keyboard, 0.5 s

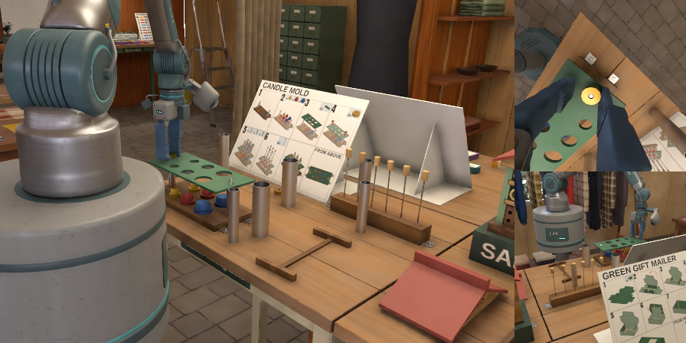R -218 408 1306, 0 100 0, 40 0 92, 42. Base. Camera 522, 1 33 94, 100 -3 0

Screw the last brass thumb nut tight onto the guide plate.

> d5 r30 w1 q1
